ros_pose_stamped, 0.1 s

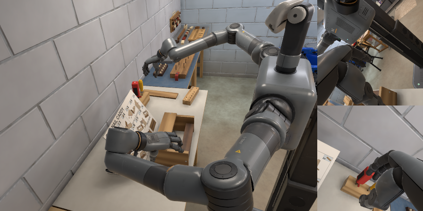R 721 -233 324, 12 1 -99, 99 4 12, 45, tips 16 16 123, 26 78 125, 6 78 125, -15 79 121. L 381 298 300, -1 -38 -93, 74 62 -26, 96, tips 16 10 123, 29 -103 124, 6 -103 125, -18 -103 121. Base. Camera 123 775 892, 40 -72 -57, -90 -44 -8
right_pose: {position: {x: 0.7214, y: -0.2330, z: 0.3241}, orientation: {x: 0.692, y: 0.719, z: 0.046, w: 0.042}}
right_gripper: {position: 0.0454}
right_thumb: {thumb_x: 0.0165, thumb_y: 0.0162, thumb_z: 0.1234}
right_index: {index_x: 0.0264, index_y: 0.0782, index_z: 0.1250}
right_middle: {middle_x: 0.0056, middle_y: 0.0781, middle_z: 0.1249}
right_ring: {ring_x: -0.0154, ring_y: 0.0785, ring_z: 0.1213}
left_pose: {position: {x: 0.3807, y: 0.2975, z: 0.3000}, orientation: {x: 0.399, y: 0.896, z: -0.179, w: 0.073}}
left_gripper: {position: 0.0960}
left_thumb: {thumb_x: 0.0165, thumb_y: 0.0101, thumb_z: 0.1228}
left_index: {index_x: 0.0288, index_y: -0.1033, index_z: 0.1243}
left_middle: {middle_x: 0.0056, middle_y: -0.1034, middle_z: 0.1247}
left_ring: {ring_x: -0.0176, ring_y: -0.1030, ring_z: 0.1208}
base: {forward: 0.0000, left: 0.0000, turn_left: 0.000}

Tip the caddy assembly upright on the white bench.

right_pose: {position: {x: 0.6942, y: -0.2052, z: 0.3090}, orientation: {x: 0.636, y: 0.769, z: 0.049, w: 0.052}}
right_gripper: {position: 0.0423}
right_thumb: {thumb_x: 0.0165, thumb_y: 0.0182, thumb_z: 0.1234}
right_index: {index_x: 0.0264, index_y: 0.0752, index_z: 0.1250}
right_middle: {middle_x: 0.0056, middle_y: 0.0751, middle_z: 0.1249}
right_ring: {ring_x: -0.0154, ring_y: 0.0755, ring_z: 0.1213}
left_pose: {position: {x: 0.3810, y: 0.2974, z: 0.3000}, orientation: {x: 0.399, y: 0.896, z: -0.179, w: 0.073}}
left_gripper: {position: 0.0959}
left_thumb: {thumb_x: 0.0166, thumb_y: 0.0101, thumb_z: 0.1229}
left_index: {index_x: 0.0289, index_y: -0.1036, index_z: 0.1250}
left_middle: {middle_x: 0.0056, middle_y: -0.1029, middle_z: 0.1245}
left_ring: {ring_x: -0.0180, ring_y: -0.1032, ring_z: 0.1208}
